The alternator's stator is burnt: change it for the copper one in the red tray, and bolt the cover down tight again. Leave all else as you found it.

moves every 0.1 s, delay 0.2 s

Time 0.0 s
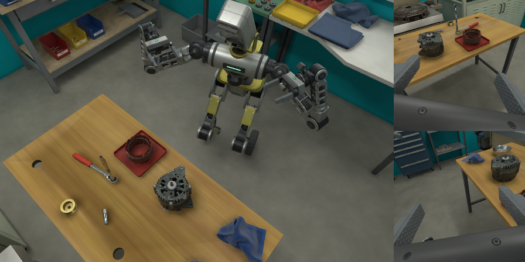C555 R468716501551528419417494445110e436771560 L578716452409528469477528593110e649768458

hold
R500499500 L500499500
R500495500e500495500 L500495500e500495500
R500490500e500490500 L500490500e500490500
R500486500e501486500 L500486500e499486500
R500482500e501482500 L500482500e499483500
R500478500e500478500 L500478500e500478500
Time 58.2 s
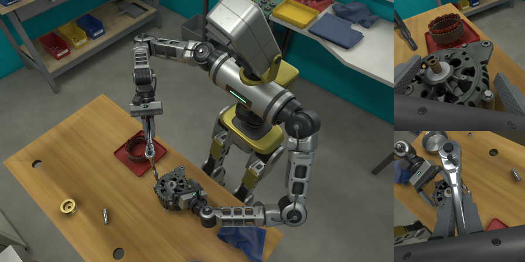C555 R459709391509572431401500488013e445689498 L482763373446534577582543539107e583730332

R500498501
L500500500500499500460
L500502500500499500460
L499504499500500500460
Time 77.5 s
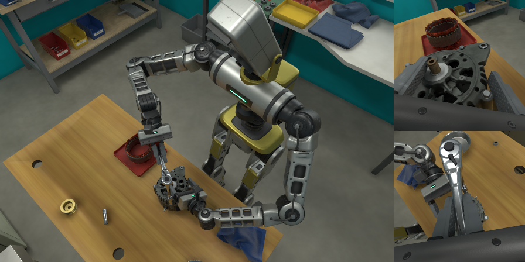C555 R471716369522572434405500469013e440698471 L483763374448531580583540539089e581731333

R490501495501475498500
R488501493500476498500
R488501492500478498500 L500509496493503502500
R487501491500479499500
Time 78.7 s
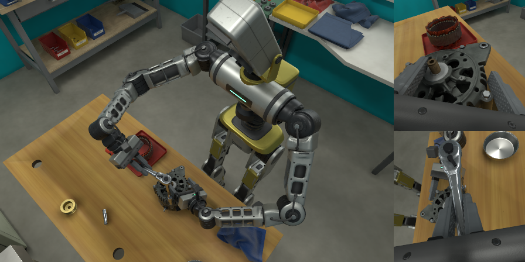C555 R460716360562572469455500411013e442696446 L483763374448532579583539539088e582730332

R499501500
hold
hold
hold
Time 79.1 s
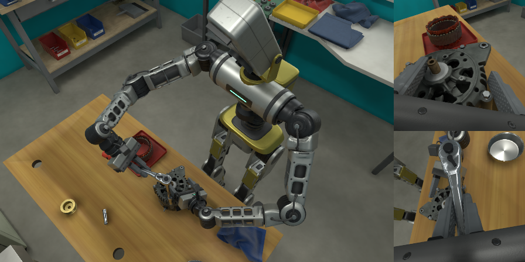C555 R459716359563573472459501409013e443694441 L483763374447533579583539539088e582730332

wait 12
R502501502501507501500
R505500505502515502500
R506501507501518501500
R506501508501518501500
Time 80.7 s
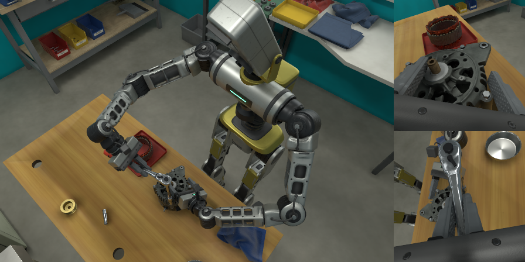C555 R460716360560573468452501412013e442695443 L483763374447533579583539539088e582730332

R507501508501518500500
R507501507501518500500
R508501506501517500500
R508501506501517500500
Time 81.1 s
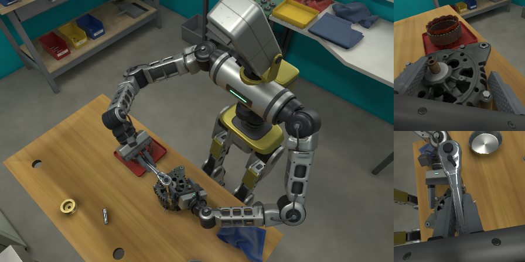C555 R463715363549574453430501429013e440697456 L483763374447533578583539539088e582730332

R509501506501518500500
R509502505501518500500
R509502504501517500500
R510502504501517500500
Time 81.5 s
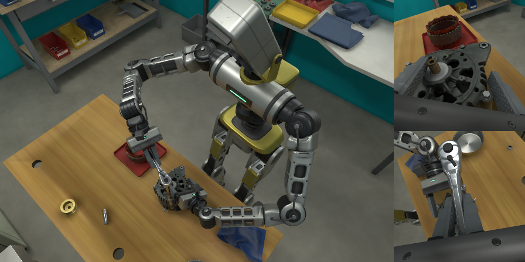C555 R467715366534574441413501451013e440697466 L483763374447533578583539539088e582730332

R510502503501518499500e499496503
R510502502501518499500
R511502501501517499500
R510500500501516499500
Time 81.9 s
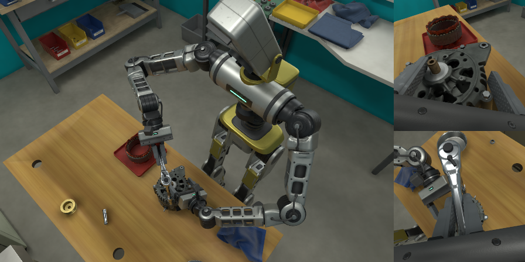C555 R472715368516573434403500476013e439696469 L483763374447533578583539539088e582730332

R506494499501510499500
R501488499
R494486505
R486490512
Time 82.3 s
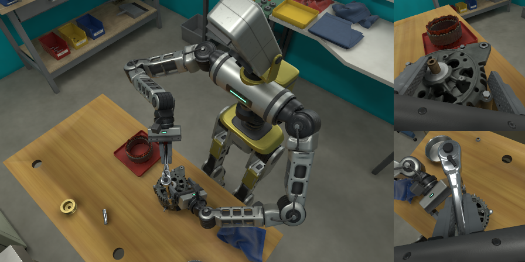C555 R475715369504574433400500495013e439696465 L483763374447533578583539539088e582730332

R479494519499499500500 L499509498496498503500
R473497525
R471498527499499500500
R473499526500498500500
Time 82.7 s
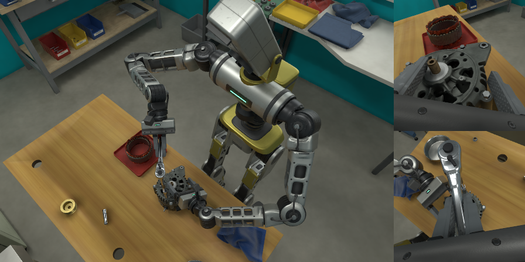C555 R469711375505574433400501494013e439693472 L483763374447533578583539539088e582730332

R477500521
R482501515
R490505508
R497507503
